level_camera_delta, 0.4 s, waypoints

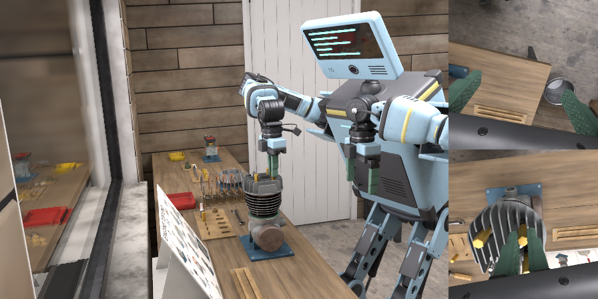R 141 392 1315, 0 100 0, 31 0 -95, 12. L 360 370 1089, 0 100 1, 19 1 -98, 110. Base. Camera 672, -1 23 97, 100 6 0

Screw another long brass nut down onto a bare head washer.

R500500500500607500488 L500500500 B500500500
